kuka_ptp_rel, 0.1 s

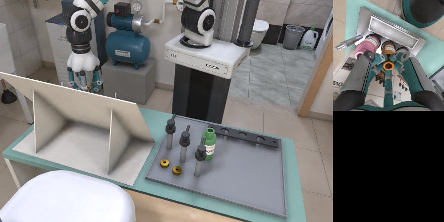R joints 21 26 101 1 53 -94, 562 -185 115, 0 1 -100, 28 96 1, 21, tips 0 -18 146, 18 -6 146, 11 15 146, -11 15 146, -17 -6 145. Torso joints 693. Base. Camera 1134 447 634, -71 -38 -60, -50 86 5

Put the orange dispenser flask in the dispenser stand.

GRIP(24.9)
SET_thumb({thumb_x 0.0, thumb_y -1.1, thumb_z -0.4})
SET_index({index_x 1.1, index_y -0.3, index_z -0.4})
SET_middle({middle_x 1.2, middle_y 1.0, middle_z -0.6})
SET_little({little_x -1.0, little_y -0.3, little_z -0.5})
